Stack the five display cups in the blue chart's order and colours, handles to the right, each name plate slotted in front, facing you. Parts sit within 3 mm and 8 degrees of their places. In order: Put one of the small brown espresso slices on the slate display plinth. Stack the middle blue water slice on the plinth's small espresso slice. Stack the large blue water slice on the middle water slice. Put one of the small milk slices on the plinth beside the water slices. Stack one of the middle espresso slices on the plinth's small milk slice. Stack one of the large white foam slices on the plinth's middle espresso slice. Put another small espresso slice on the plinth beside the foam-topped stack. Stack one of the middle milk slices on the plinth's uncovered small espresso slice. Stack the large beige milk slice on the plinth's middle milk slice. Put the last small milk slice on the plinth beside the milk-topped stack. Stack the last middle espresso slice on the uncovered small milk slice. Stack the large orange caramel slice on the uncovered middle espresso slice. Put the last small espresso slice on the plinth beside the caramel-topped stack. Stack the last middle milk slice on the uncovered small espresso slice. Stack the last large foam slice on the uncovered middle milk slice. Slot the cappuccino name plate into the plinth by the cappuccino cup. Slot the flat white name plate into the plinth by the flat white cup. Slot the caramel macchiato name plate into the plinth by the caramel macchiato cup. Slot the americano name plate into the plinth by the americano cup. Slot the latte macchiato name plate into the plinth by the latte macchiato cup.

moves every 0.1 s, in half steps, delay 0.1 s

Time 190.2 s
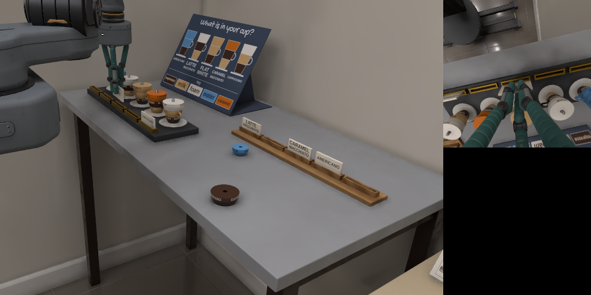C523 R425591566500600501409499542009e428497509

hold
hold
hold
hold
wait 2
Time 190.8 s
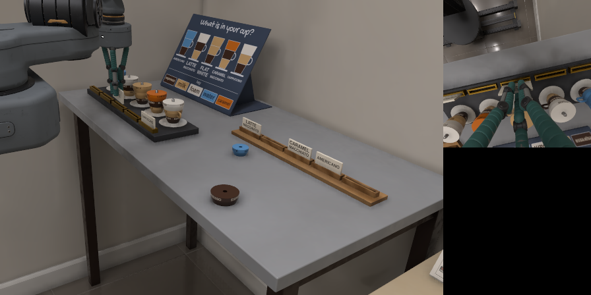C523 R425592566500600502409499542009e428497509

R502506501
R504512502
R502516501
R500514500
R502508496
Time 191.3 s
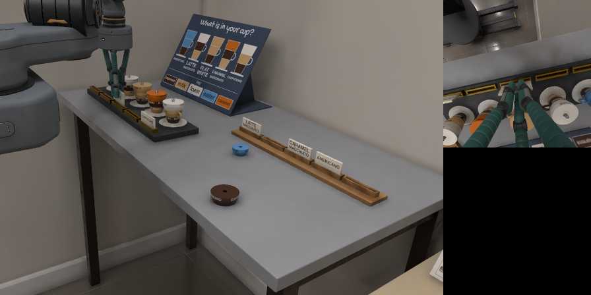C523 R426594566500600501409499542009e428499510

R505504494
R504504496
R501508498
R500514500495500497500
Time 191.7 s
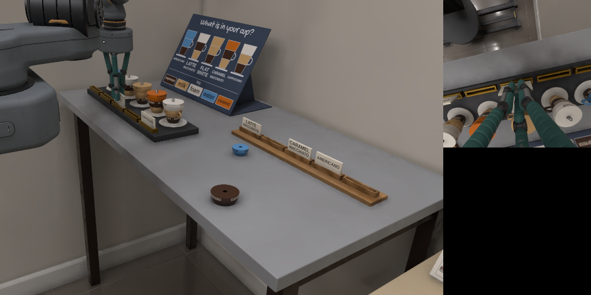C523 R426595565500600502409499542009e429499509

R499514502491500496500
R499512502491500496500
R499508502496500496522
R500504500
